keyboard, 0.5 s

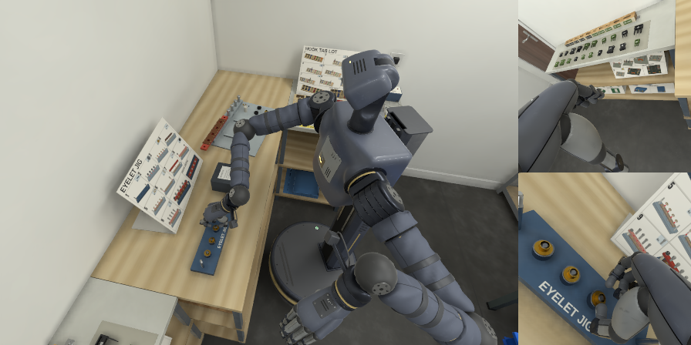R -155 949 524, 0 100 0, -100 0 -1, 15, tips 18 26 107, 17 68 108, 6 43 74, -10 40 66, -22 39 59. L 125 674 141, 0 100 0, 91 0 42, 96, tips 15 12 123, 21 -106 124, 4 -106 125, -13 -107 122, -28 -104 102. Base. Camera 990, 2 76 65, 100 -2 0

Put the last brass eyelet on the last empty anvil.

R> d12 r52 w55 e3 x1
